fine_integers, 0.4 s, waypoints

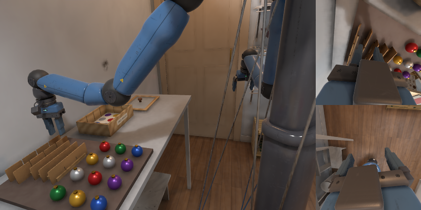R 413 -432 81, 29 -19 -94, -54 -84 0, 94. L 464 617 117, 0 0 -100, -55 -83 0, 34. Base. Camera -371 536 477, 84 -40 -37, -46 -88 -9
41276,-43174,8134,28778,-8457,5093,9400,46417,61719,11717,-30078,9066,25,3432,0,0,0

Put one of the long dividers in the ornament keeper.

41238,-43166,8053,28785,-8460,5077,9400,44596,70782,11280,-28777,12638,27,3432,2,-23,1
